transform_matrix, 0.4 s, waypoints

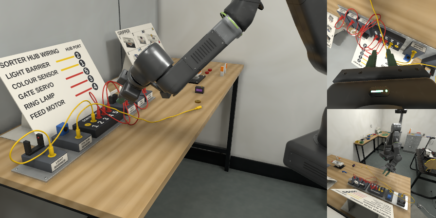R 495 514 154, 77 5 -63, -51 65 -57, 28. Base. Camera -293 855 465, 78 -49 -39, -53 -85 0
matrix: -0.380 -0.508 0.773 0.495 -0.759 0.649 0.053 0.514 -0.528 -0.567 -0.632 0.154; gripper: 0.028
base: 0.000 0.000 0.000

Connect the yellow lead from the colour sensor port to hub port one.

matrix: -0.427 -0.579 0.695 0.519 -0.899 0.354 -0.258 0.411 -0.097 -0.734 -0.672 0.152
